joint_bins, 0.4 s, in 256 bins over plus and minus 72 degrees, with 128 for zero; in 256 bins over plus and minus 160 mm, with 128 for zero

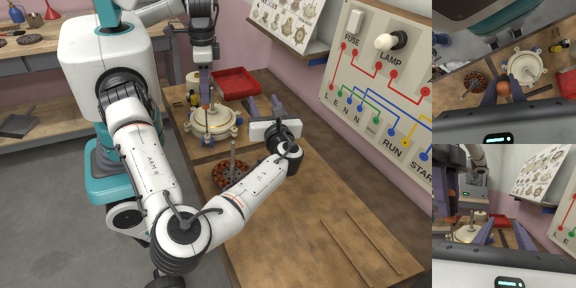R joints 11 80 -24 114 -12 45 -97, 425 -175 209, 28 96 -6, 96 -28 1, 55. L joints 106 -5 -76 99 108 -100 -90, 274 -94 211, 0 0 -100, 30 95 0, 29. Torso joints 361. Base. Camera 68 -761 649, 25 70 -67, 94 -35 -2

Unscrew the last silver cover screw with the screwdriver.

128 128 128 128 128 128 128 109 129 128 128 128 128 128 76 0 128 128 128 128
